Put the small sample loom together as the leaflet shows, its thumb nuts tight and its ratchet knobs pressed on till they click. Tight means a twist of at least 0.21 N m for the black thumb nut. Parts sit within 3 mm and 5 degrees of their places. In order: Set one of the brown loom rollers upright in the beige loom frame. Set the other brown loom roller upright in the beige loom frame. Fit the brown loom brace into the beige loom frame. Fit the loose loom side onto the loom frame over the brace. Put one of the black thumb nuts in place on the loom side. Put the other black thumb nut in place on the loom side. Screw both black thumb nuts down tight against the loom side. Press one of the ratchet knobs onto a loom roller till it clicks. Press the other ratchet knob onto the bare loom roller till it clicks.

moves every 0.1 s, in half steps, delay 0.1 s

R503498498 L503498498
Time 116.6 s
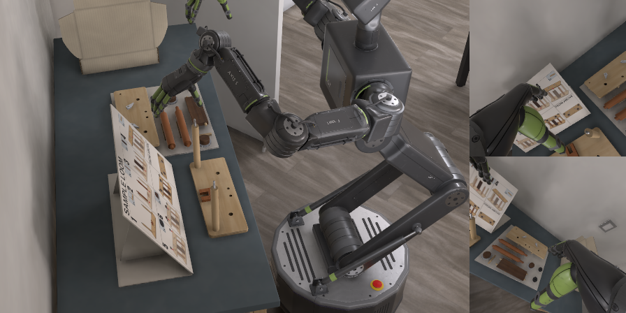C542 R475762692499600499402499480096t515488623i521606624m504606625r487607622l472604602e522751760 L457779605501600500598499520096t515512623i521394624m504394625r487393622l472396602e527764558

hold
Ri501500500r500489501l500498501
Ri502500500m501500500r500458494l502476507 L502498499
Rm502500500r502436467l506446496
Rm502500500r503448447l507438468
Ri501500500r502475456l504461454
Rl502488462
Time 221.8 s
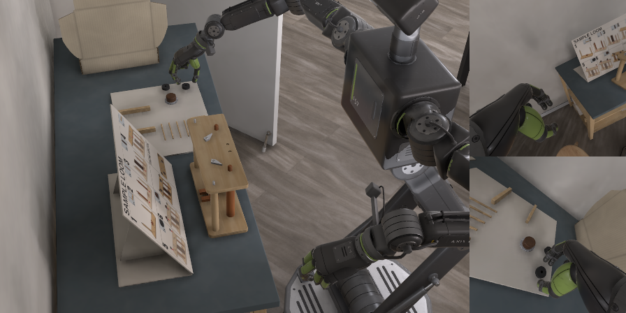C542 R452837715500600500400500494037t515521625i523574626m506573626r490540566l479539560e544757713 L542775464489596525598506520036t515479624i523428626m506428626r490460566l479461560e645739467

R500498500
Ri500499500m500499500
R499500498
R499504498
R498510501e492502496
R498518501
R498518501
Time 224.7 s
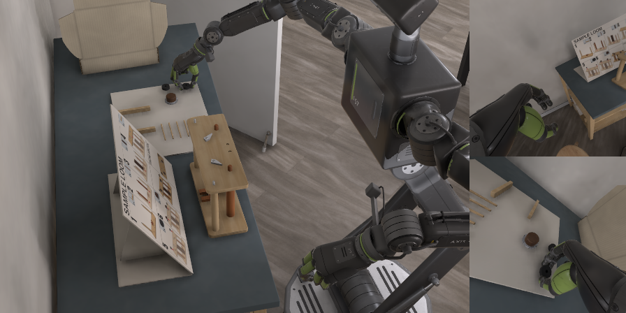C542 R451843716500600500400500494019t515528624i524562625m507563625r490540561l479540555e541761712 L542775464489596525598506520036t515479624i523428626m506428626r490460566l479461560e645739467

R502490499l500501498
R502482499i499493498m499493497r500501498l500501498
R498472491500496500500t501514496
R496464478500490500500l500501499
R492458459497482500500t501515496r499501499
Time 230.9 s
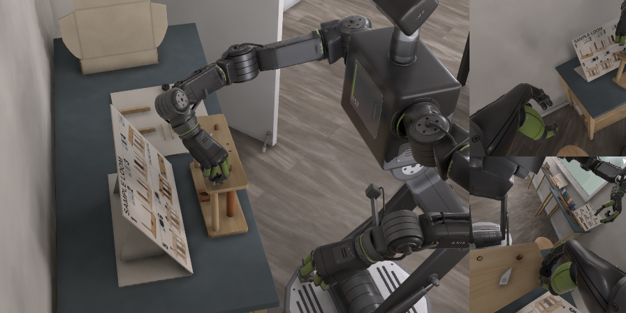C542 R482795555500600500583500445019t516529624i523562625m506563625r490543556l478542551e499760627 L542775463489596525598506520036t515479624i523428626m506428626r490460566l479461560e645739467

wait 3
Rt500516495
hold
hold
R500498500
R500500497
Re499490496
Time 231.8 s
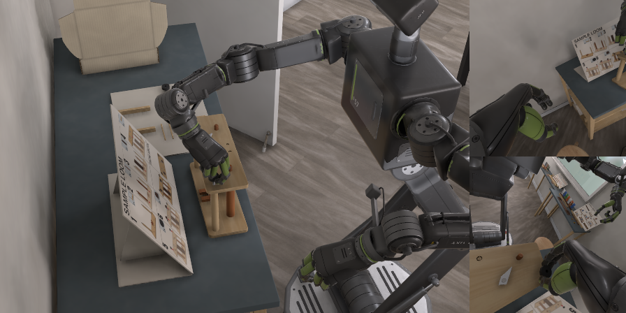C542 R481795555500600500583500445019t515529624i523562625m506564625r490543556l478542551e499759627 L542775463489596525598506520036t515479624i523428626m506428626r490460566l479461560e645739467

hold
R501496504
hold
hold
hold
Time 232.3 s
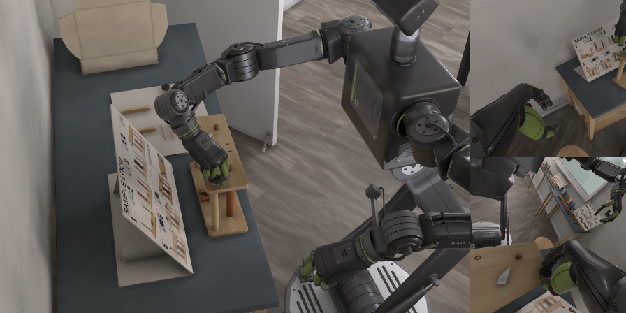C542 R481795555500600500583500445019t515529624i523562625m506564625r490543556l478542551e499758626 L542775463489596525598506520036t515479624i523428626m506428626r490460566l479461560e645739467

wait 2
R502500503
R504504505
R502506506
R501508504
R501508502
R501508502
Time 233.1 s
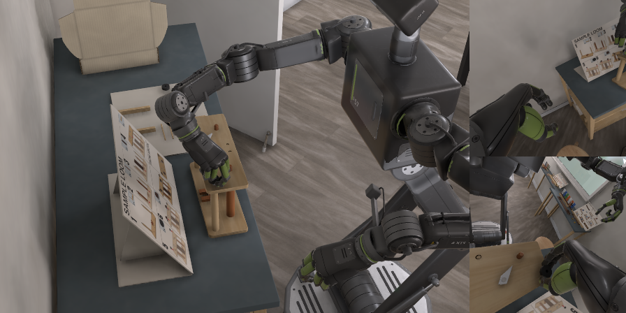C542 R482797555500600500584500445019t515529624i523562625m506564625r490543556l478542551e499759627 L542775463489596525598506520036t515479624i523428626m506428626r490460566l479461560e645739467

R502504503
hold
hold
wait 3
R502500503500546500500t503516495
R502502503503592500500
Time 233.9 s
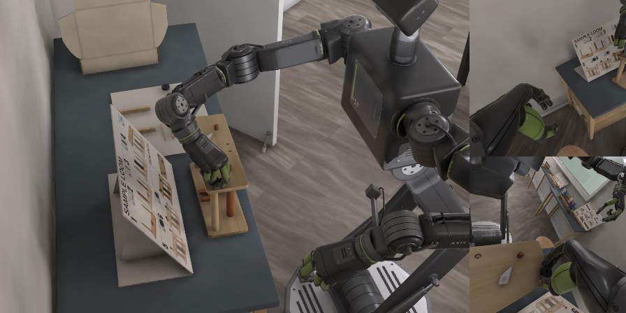C542 R482798555500600500583500445019t515529624i523562625m506564625r490543556l478542551e499760627 L542775463489596525598506520036t515479624i523428626m506428626r490460566l479461560e645739467

R501500504500606500500
R501500504500602500500e501506582
R501502504500596500500
R502502503500592500500
R502502503500594500500e508524517
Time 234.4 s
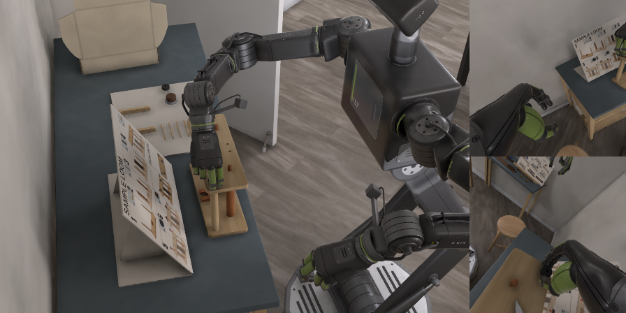C542 R481798555500600501509501400019t515530624i523562625m506565625r490543556l478542551e498763649 L542775463489596525598506520036t515479624i523428626m506428626r490460566l479461560e645739467

R501502504500596500500e513560488
R500500503500588500500t502510497i499494498m500494498e511552472
R501500504500552500500t500502500i500498500m500498500
Rt500498500i500501500m500502500
Rt500497500i500503500m500504500
